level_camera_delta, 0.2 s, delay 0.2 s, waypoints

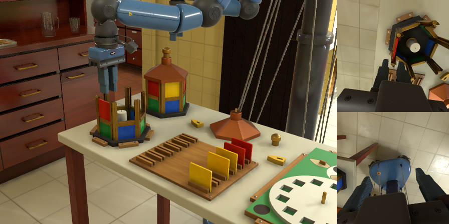R 40 321 1689, 0 100 0, 31 0 95, 94. L -171 354 1050, -1 100 0, 66 1 75, 20. Base. Camera 526, 0 38 93, 100 -1 0

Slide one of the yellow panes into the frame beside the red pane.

R500500500 L570520430501500500500 B500500500
